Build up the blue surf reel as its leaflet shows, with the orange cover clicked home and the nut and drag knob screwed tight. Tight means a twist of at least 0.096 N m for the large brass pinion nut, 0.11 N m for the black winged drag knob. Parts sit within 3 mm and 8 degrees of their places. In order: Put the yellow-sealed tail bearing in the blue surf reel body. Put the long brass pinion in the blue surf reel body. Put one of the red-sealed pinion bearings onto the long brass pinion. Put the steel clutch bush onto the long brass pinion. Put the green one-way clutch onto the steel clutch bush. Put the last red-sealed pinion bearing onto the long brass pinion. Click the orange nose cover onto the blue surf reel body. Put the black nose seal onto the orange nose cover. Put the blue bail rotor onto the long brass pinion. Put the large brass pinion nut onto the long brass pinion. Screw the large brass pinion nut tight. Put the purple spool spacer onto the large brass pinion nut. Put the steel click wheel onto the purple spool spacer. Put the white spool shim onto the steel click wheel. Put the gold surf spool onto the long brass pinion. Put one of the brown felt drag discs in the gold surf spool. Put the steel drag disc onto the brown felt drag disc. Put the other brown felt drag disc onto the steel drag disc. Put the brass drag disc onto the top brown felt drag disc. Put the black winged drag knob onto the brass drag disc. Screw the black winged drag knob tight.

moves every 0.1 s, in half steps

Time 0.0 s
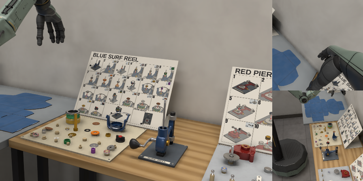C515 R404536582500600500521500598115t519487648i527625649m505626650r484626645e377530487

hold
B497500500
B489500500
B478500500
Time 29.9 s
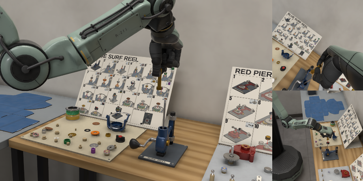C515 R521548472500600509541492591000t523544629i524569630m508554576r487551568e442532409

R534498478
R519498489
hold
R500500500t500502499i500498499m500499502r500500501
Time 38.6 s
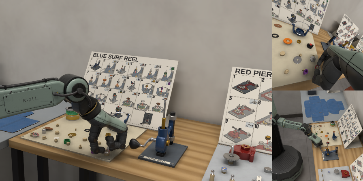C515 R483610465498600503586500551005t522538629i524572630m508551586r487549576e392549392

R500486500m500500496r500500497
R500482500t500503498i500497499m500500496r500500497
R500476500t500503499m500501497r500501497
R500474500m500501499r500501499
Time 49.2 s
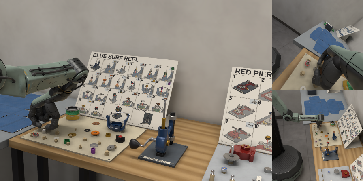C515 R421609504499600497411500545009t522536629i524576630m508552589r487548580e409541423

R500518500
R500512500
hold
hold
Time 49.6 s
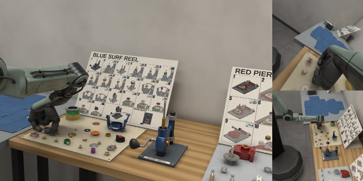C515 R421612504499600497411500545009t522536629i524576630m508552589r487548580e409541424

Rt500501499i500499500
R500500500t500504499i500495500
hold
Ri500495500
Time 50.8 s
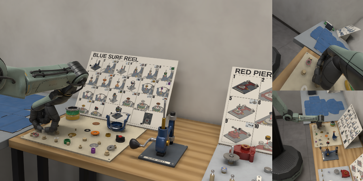C515 R421611504499600497411500545002t523539628i524569630m508553583r487548574e409541424

R500482500m500500496r500500497
R500476500m500500496r500501497
R500474500r500501497
R500478500
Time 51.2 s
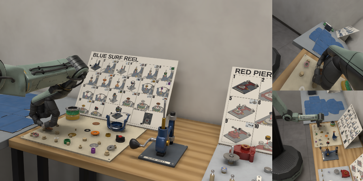C515 R421606505499600498411500545002t522539629i524569630m508553579r487549571e408541423

R500482500m500501499r500501498
hold
R500498500
hold
hold
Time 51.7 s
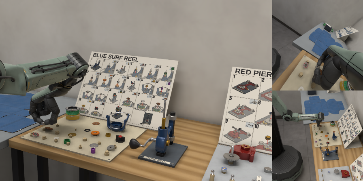C515 R421604504499600497411500545003t522539629i524569630m508554578r487550569e408541423

R512488494500504500500
R527474491500512500500
R548460484500520500500
R565450477500526500500
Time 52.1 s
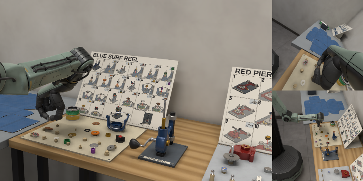C515 R429597502499600498417500555003t522540629i524569630m508554578r487550569e409542421

R576446473497532500500
R582450472497534500500
R585456472498534499500
R586460470498536499500
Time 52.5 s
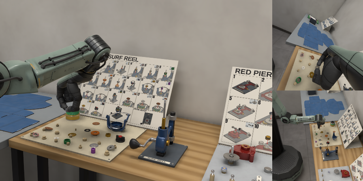C515 R448586496498600498434500575003t522540629i524569630m508554578r487550569e414542417

R586462470498536499500
R586462470498536499500
R586462470498536499500
R586462470498536499500
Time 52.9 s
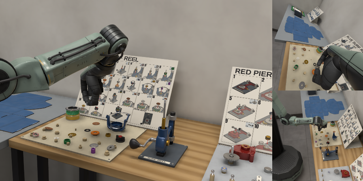C515 R467578489497600498458501591003t522540629i524569630m508554578r487550569e420541414

R586462470498536499500
R586460470498536499500
R585460472500536500500
R585462472498536499500
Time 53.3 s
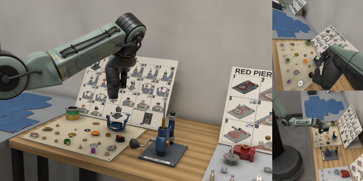C515 R486569483496600498485501599003t522540629i524569630m508554578r487550569e427538413

R586462470498536499500
R585462472498534499500
R586464470498534499500
R586468470498536499500
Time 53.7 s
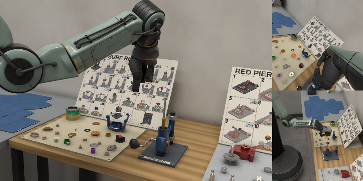C515 R506561476495600499512502599003t522540629i524569630m508554578r487550569e436534412

R586478470500536497500
R583488470500534497500
R573494473498530499500
R557498481498524499500
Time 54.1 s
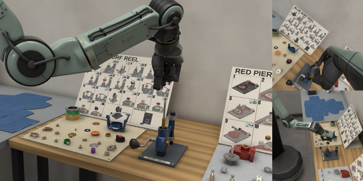C515 R522558471495600499534503594003t522540629i524569630m508554578r487550569e444530411

R537502488500514497500
R516500495500506497500
R504500498
hold
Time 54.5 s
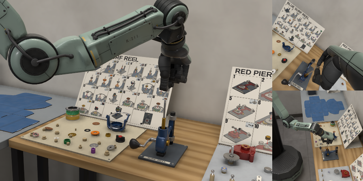C515 R527558469495600499541503591003t522540629i524569630m508554578r487550569e446528411

hold
hold
hold
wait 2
R500512500
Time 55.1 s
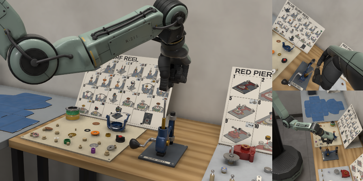C515 R527559469496600499540502591003t522540629i524569630m508554578r487550569e446528411

R500522500
R500524500
R500522500
R500518500
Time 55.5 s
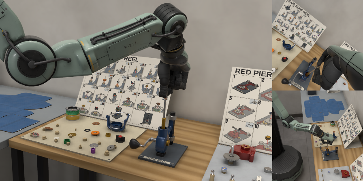C515 R527564469496600499540503591003t522540629i524569630m508554578r487550569e445529410

R500516500
R500518500
R500522500
R498534499
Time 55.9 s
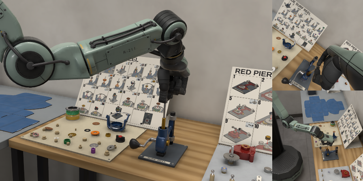C515 R527569469496600499540503591003t522540629i524569630m508554578r487550569e444530410

R498546499
R500548500
R502542501
R500530500
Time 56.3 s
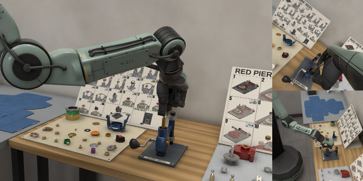C515 R527579469495600499540503591003t522540629i524569630m508554578r487550569e443531409

R498520499
R500516500
R500520500
R500526500
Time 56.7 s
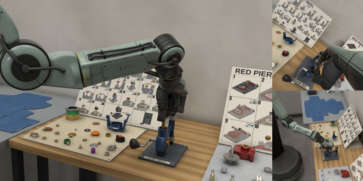C515 R527582469496600499540503591003t522540629i524569630m508554578r487550569e442531409

R500530500
R500526500
R500518500
hold
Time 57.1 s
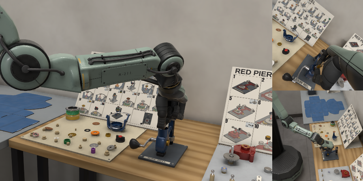C515 R527588469496600499540503591003t522540629i524569630m508554578r487550569e442532409

hold
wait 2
Rt500502499i500498499
Rt499500500i500499500
Rt500499500i500501500
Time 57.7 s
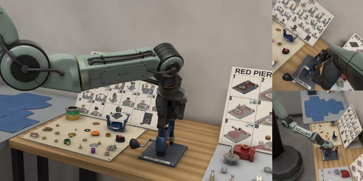C515 R527588469496600499540503591003t522539629i524569630m508554578r487550569e442532409

hold
Rt501499500i500501500
Rt501498500i500502500
Rt500496500i499504500
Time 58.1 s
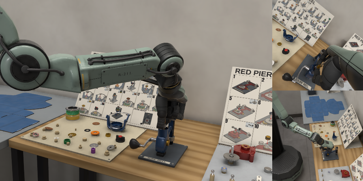C515 R527588469496600499540503591006t523538629i524571631m508554578r487550569e442532409

Rt500497500m500500501r500500501
Rt499500500i500503500m500499506r500499505
Rt500502500i500502500m500500507r500499507
R500492500m500500507r500499507
